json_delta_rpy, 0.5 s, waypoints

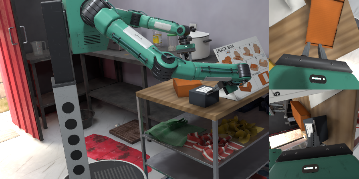R 611 -347 94, -19 81 -56, 23 -52 -82, 1. L 637 39 137, -5 -32 -95, -97 25 -3, 28. Base. Camera -141 -1699 629, 23 92 -32, 96 -27 -10

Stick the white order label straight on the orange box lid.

{"right": {"position": {"x": -3.1, "y": 7.8, "z": 55.0}, "rotation": {"roll": -0.5, "pitch": -0.6, "yaw": -0.2}, "grip": 0.02}, "left": {"position": {"x": -0.2, "y": -0.1, "z": 0.5}}, "base": {"forward": 0.0, "left": -0.1, "turn_left": 0.0}}
